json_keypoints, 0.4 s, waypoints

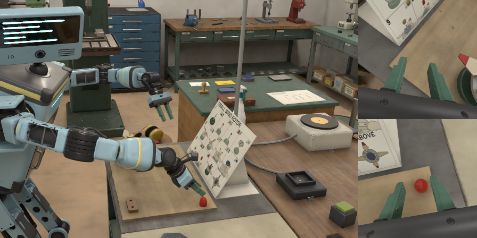R 728 -253 84, 66 17 -73, 25 -97 0, 42. L 598 247 166, 41 -48 -77, -76 -64 0, 35. Base. Camera 610 -1607 933, 2 92 -38, 100 -1 3
{"right": {"points": [648.1, -273.2, 171.9, 720.0, -222.8, 84.4, 735.6, -282.3, 84.6]}, "left": {"points": [548.7, 305.0, 259.4, 576.6, 229.2, 166.5, 618.8, 264.8, 166.5]}, "base": [0.0, 0.0, 0.000]}

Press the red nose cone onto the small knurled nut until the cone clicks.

{"right": {"points": [657.8, -270.8, 156.5, 730.1, -221.1, 69.1, 745.1, -280.7, 69.2]}, "left": {"points": [548.8, 304.9, 259.3, 576.7, 229.1, 166.4, 618.8, 264.6, 166.4]}}
